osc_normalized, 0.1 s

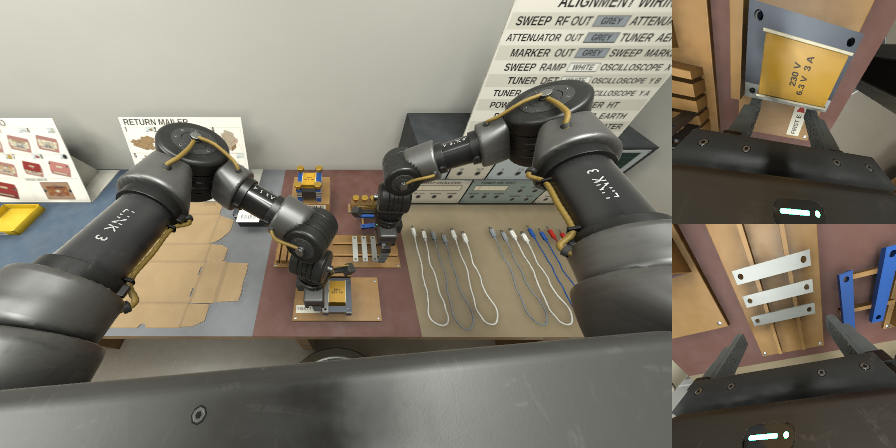R 481 -172 60, 0 0 -100, 100 -8 0, 110. L 335 29 40, 0 0 -100, -100 8 0, 60. Base. Head -4 54. Camera 123 -5 671, 58 -5 -81, -8 -100 0

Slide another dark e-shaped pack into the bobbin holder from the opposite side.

[0.000, 0.000, 0.000, 0.000, 0.000, 0.000, -1.00, 0.009, 0.020, 0.062, -0.014, 0.000, 0.002, -0.10, 0.000, 0.000, 0.000, 0.000, 0.000]
